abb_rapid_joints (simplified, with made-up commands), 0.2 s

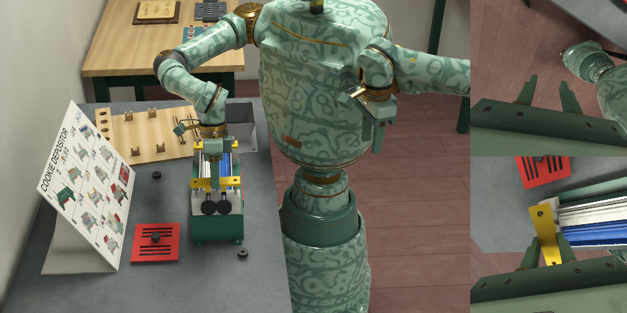R joints 89 10 -80 86 -137 103 87, 516 39 180, 17 18 -97, -69 -68 -25, 32. L joints 169 78 -134 130 163 -129 65, 312 348 327, -1 1 -100, -52 -85 0, 42. Torso joints 326. Base. Camera 1415 981 1125, -60 -58 -56, -68 73 -2
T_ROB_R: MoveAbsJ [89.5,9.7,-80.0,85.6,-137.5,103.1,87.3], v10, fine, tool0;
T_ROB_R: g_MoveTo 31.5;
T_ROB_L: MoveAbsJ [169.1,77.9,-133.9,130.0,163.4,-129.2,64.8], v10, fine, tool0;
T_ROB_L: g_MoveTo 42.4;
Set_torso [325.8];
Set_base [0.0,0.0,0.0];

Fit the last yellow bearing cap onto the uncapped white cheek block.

T_ROB_R: MoveAbsJ [88.8,9.9,-80.3,85.8,-138.0,102.3,87.8], v40, fine, tool0;
T_ROB_R: g_MoveTo 20.5;
Set_base [0.1,-0.1,0.0];
